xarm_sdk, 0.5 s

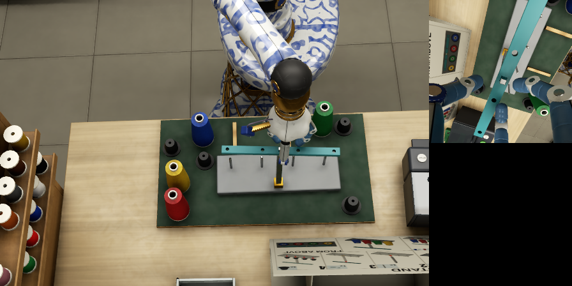R 529 23 1155, 7 0 -100, -97 22 -7, 42, tips 0 -34 146, 23 14 145, -22 14 146. Base. Camera 1106 -53 2401, -43 -6 -90, 1 100 -7
arm.set_servo_cartesian([529.3, 23.5, 1155.4, -176.0, 0.8, -102.8])
arm.set_gripper_position(251)
arm.move_thumb(0.0, -34.1, 146.2)
arm.move_index(22.7, 13.7, 145.2)
arm.move_middle(-22.0, 14.4, 146.2)
base.move(0.0, 0.0, 0.0)

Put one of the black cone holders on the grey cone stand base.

arm.set_servo_cartesian([570.1, 61.9, 1167.0, -177.9, 4.1, -135.2])
arm.set_gripper_position(274)
arm.move_thumb(0.0, -31.4, 146.3)
arm.move_index(26.0, 14.9, 146.1)
arm.move_middle(-26.4, 16.1, 146.2)
base.move(0.1, 0.0, 0.0)
